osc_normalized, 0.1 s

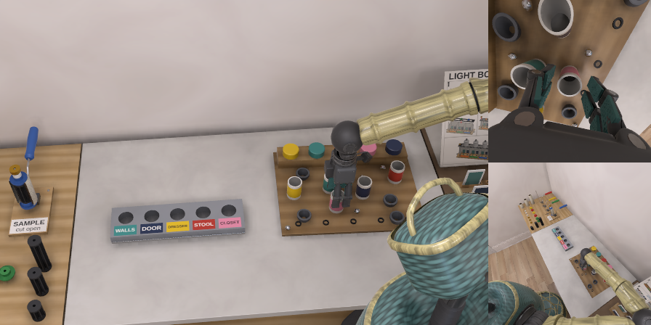R 594 -279 79, -1 0 -100, -86 51 1, 60. Base. Camera -207 633 1551, 54 -39 -75, -59 -81 0

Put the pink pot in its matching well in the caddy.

[-0.001, 0.000, -0.017, 0.000, 0.000, 0.000, -0.06, 0.000, 0.000, 0.000]
